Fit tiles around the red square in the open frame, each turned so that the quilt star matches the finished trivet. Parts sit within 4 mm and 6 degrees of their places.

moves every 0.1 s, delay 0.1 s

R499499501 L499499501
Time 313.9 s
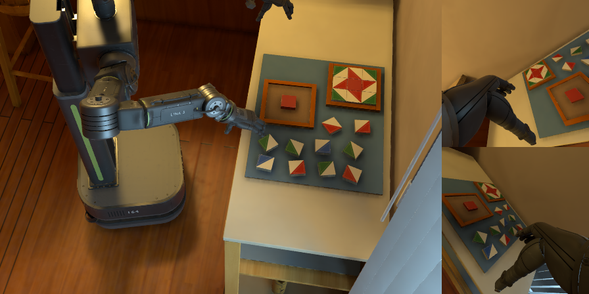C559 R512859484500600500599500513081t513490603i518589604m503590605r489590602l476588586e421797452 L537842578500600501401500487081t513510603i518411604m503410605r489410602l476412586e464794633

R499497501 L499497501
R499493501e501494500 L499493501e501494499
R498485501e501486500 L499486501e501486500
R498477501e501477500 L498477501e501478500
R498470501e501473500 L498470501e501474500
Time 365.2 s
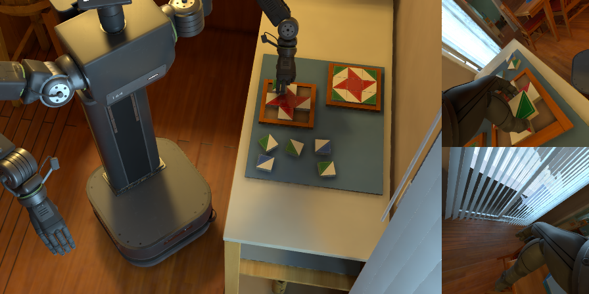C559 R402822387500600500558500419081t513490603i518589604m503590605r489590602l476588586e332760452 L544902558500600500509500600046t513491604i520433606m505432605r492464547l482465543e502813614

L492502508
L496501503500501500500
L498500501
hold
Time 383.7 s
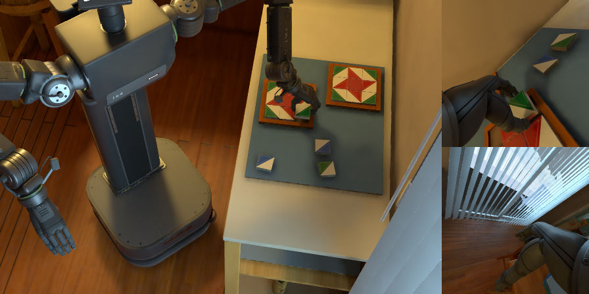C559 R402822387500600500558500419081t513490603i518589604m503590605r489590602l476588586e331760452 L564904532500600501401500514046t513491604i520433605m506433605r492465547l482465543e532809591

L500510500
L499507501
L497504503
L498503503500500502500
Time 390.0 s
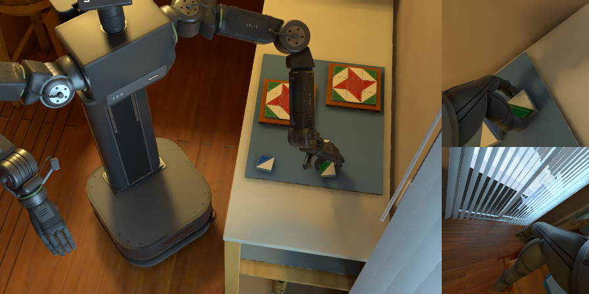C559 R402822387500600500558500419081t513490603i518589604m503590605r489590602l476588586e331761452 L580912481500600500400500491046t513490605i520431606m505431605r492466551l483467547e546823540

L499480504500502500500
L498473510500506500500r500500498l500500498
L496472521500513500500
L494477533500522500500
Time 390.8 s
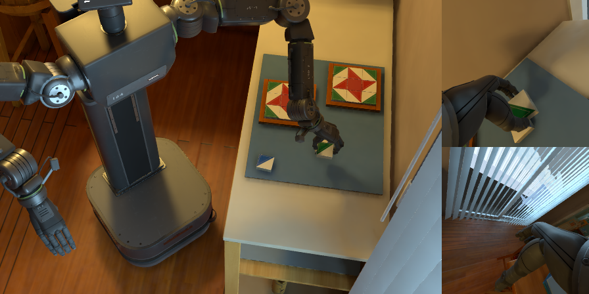C559 R402822387500600500558500419081t513490603i518589604m503590605r489590602l476588586e331761452 L578900495500600500403500522046t513490604i520431606m505431605r492466548l482467544e545814563

L486500565500544500500
L486500565500544500500r499499499l500499500
L488499557499538500500
L493498543498529499500
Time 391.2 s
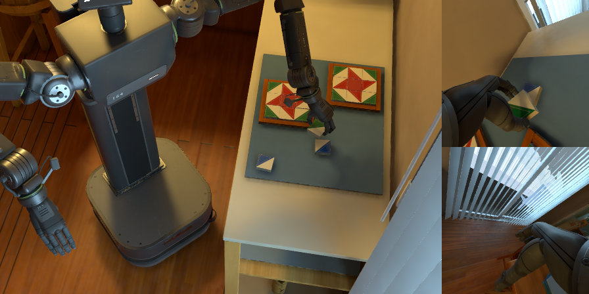C559 R402822387500600500558500419081t513490603i518589604m503590605r489590602l476588586e331761452 L574900516499600501425499566046t513490604i520431606m505431605r492465547l482466543e536810586

L496498530498520499500
L498499523499515499500
L497499521500513499500
L498499521501512499500
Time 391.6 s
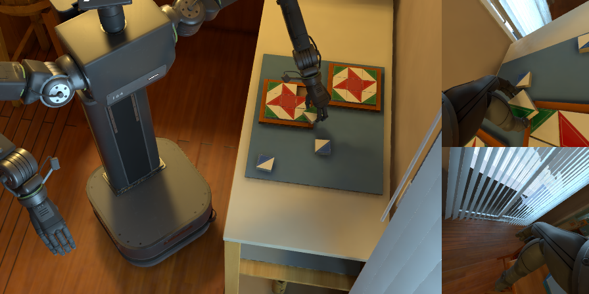C559 R402822387500600500558500419081t513490603i518589604m503590605r489590602l476588586e331761452 L571900528499600500447500585046t513490604i520431606m505431605r491464547l482465543e531805593

L498499522501513499500
L495499531501520499500
L492500541500528500500
L489502547499534500500
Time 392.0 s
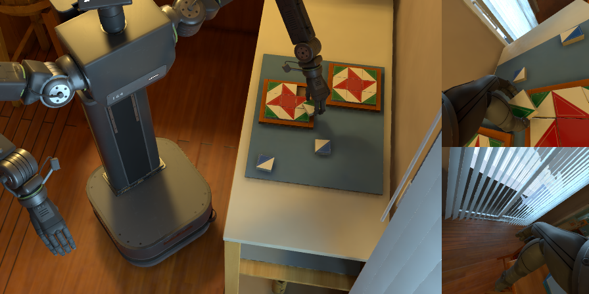C559 R402822387500600500558500419081t513490603i518589604m503590605r489590602l476588586e331761452 L571900536500600502460499592046t513490604i520431606m505431605r491464547l482465543e527805597

L488504549498536500500
L489506543498532500500
L492506534499525500500
L495505522500516500500
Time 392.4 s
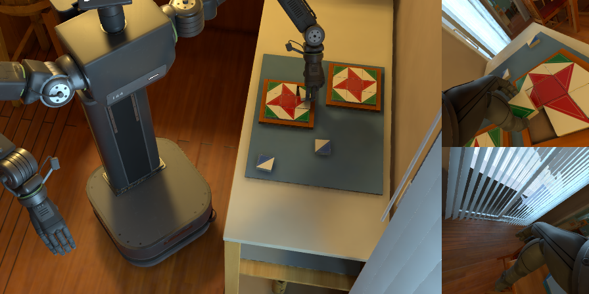C559 R402822387500600500558500419081t513490603i518589604m503590605r489590602l476588586e331761452 L568901551501600500497500600046t513490604i520431606m505431605r491464547l482465543e520811603

L497502513501509500500
hold
hold
hold
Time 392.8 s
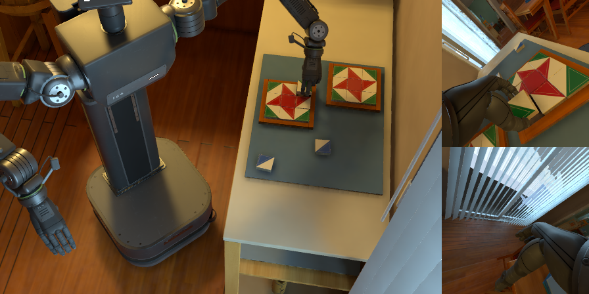C559 R402822387500600500558500419081t513490603i518589604m503590605r489590602l476588586e331761452 L567903557500600500512500599046t513490604i520431606m505431605r491464547l482465543e520812603

hold
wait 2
Le497507502
L499499500500501500500e491515505
Le488522506
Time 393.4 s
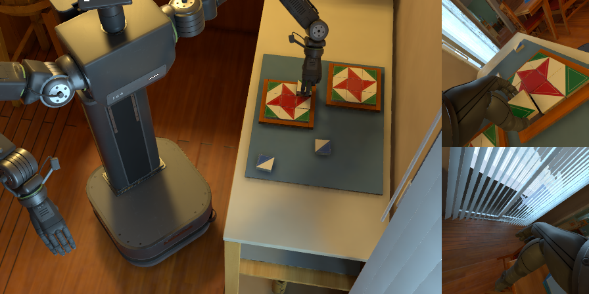C559 R402822387500600500558500419081t513490603i518589604m503590605r489590602l476588586e331761452 L567903557500600500512500599046t513490604i520431606m505431605r491464547l482465543e520813603

Le485526506
L499501500e484526505
L500505501501500501500e493520500
L501508501501501502500
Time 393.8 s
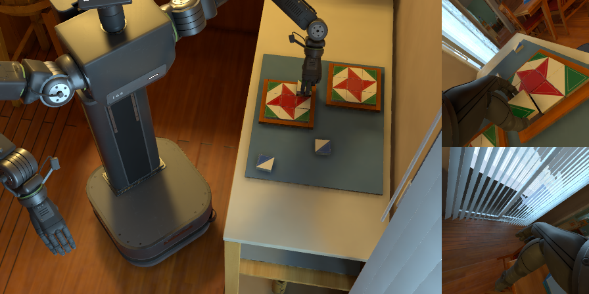C559 R402822387500600500558500419081t513490603i518589604m503590605r489590602l476588586e331760452 L567903557500600500513500599046t513490604i520431606m505431605r491464547l482465543e515820606

L501510501
L501510501501501501500
L499507499
L497504497
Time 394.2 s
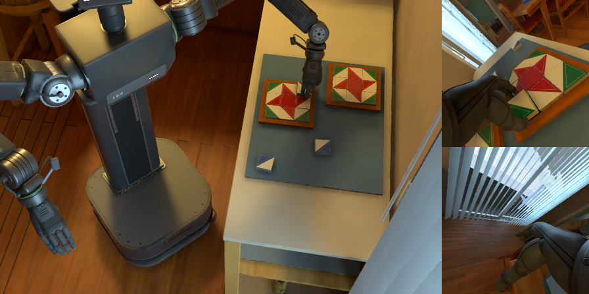C559 R402822387500600500558500419081t513490603i518589604m503590605r489590602l476588586e331760452 L567906558498600502514499599046t513490604i520431606m505431605r491464547l482465543e516824604

L498501498498500499500e490516502
L499501500495500500500e482532501
L499502502491500501500e478541498
L499503503488500502500
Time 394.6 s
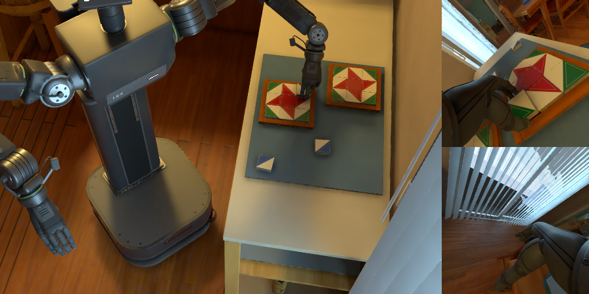C559 R402822387500600500558500419081t513490603i518589604m503590605r489590602l476588586e331760452 L567907557499600499514501599046t513490604i520431606m505431605r491464547l482465543e514828604

L499503502490500501500
hold
hold
hold
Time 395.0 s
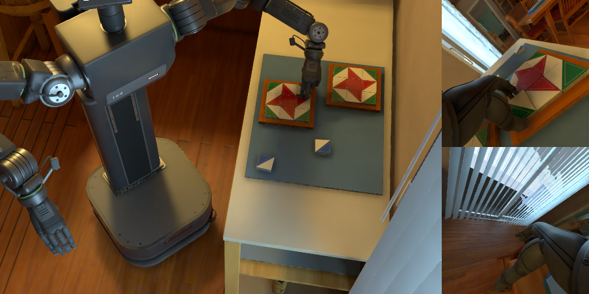C559 R402822387500600500558500419081t513490603i518589604m503590605r489590602l476588586e331760452 L567908557497599489514512598046t513490604i520431606m505431605r491464547l482465543e510837603

Lt501490499m499504500r500499500
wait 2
Lt500495500i500502500m500502500
L500499500t500501500i500501500m501500500r500501500
L500498500i500499500m500499500
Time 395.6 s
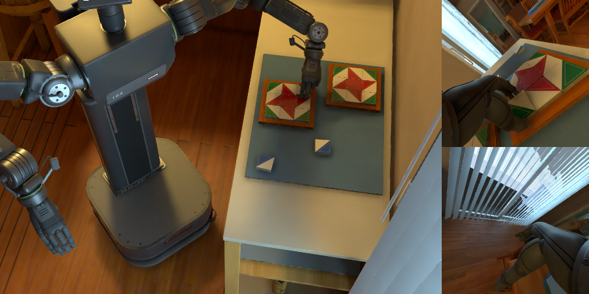C559 R402822387500600500558500419081t513490603i518589604m503590605r489590602l476588586e331760452 L567908557497599489514512598047t513490604i520431606m505431605r491464547l482465543e510837603

L500496500t500501500i500498500m500498500
L499491500t500502500i500497500m500497500
L499486500t500504500i500495500m500495500r500500501l500500501
L502481498501497500500t500509500i500490500m500490500
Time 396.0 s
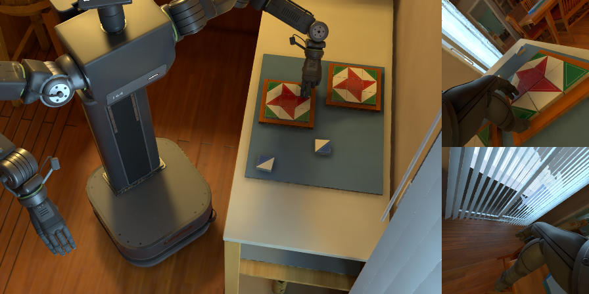C559 R402822387500600500558500419081t513490603i518589604m503590605r489590602l476588586e331760452 L567906557497599489514512598051t513493605i520429606m505429605r491465547l482465543e510836603

L507476495502494501500t500514500i500486500m500486500r500501505l501501504
L514473490504490501500r500501504l500501503
L520470485505486501500l501502503
L526463481506482500500r500500502l501501503
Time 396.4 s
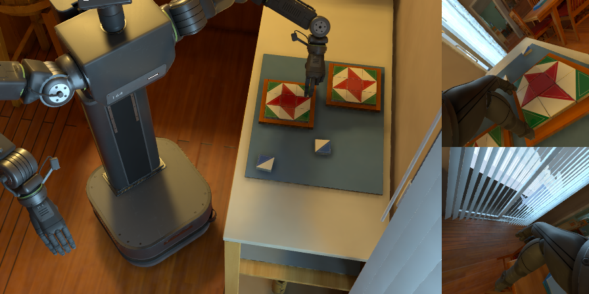C559 R402822387500600500558500419081t513490603i518589604m503590605r489590602l476588586e331760452 L569899555497600492506509599079t513506605i520415606m505415605r491466551l482466547e510833605

L529456479507479499500
L526459480506481499500r500500502
L520468485504485499500r500500502l500500501
L512480491502491499500l500500501
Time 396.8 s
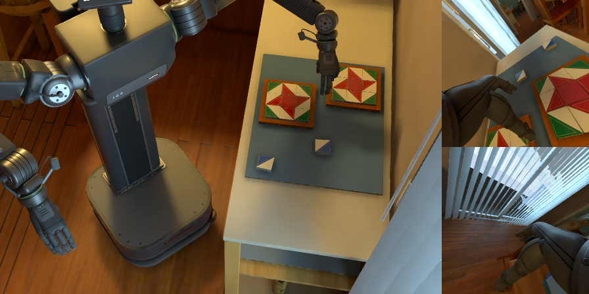C559 R402822387500600500558500419081t513490603i518589604m503590605r489590602l476588586e332760452 L579886549499600499485501599080t513507604i520414606m505414605r492466554l482467549e514825605

L506489496
L502496499501498500500r500500501
hold
L499499500
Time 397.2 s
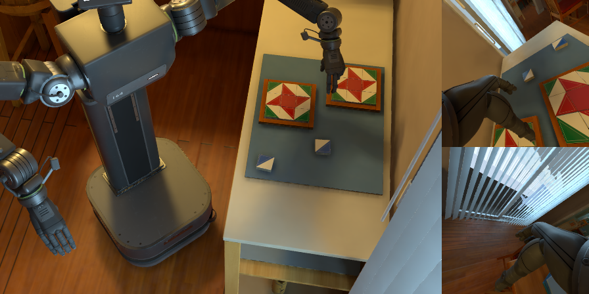C559 R402822387500600500558500419081t513490603i518589604m503590605r489590602l476588586e331760452 L581882547499600501479499598080t513507604i520414606m505414605r492466555l482467550e516822605

hold
hold
hold
hold
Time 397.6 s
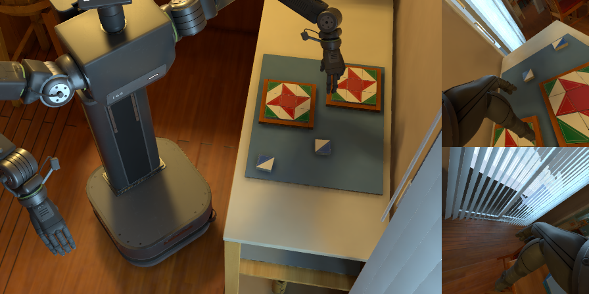C559 R402822387500600500558500419081t513490603i518589604m503590605r489590602l476588586e331760452 L581882547499600501479499598080t513507604i520414606m505414605r492466555l482467550e516822605

hold
hold
hold
hold
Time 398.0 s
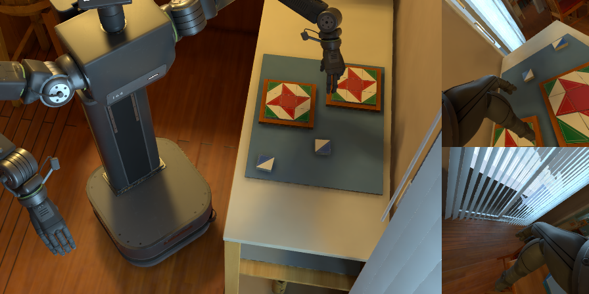C559 R402822387500600500558500419081t513490603i518589604m503590605r489590602l476588586e331760452 L581882547499600501479499598080t513507604i520414606m505414605r492466555l482467550e516822605

done
